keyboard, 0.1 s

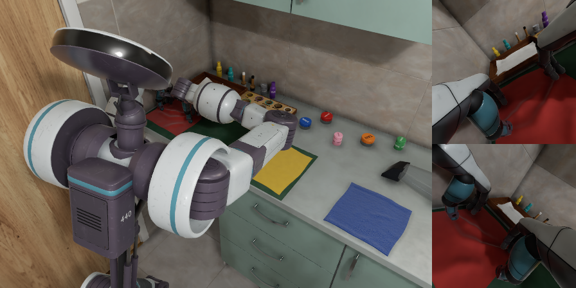R -156 962 1302, -1 100 2, 30 -2 95, 41, tips 21 27 153, 30 89 155, 6 89 154. L -297 962 1407, -3 100 3, -51 1 -86, 41, tips 21 -27 153, 30 -89 154, 6 -89 154. Base. Camera 1004, -3 66 75, 100 5 0

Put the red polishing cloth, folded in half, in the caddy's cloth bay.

R> f2 z18 thumb 0 -3 0 index 0 3 0 middle 0 4 0 L> f2 z19 thumb 0 3 0 index 0 -4 0 middle 0 -4 0
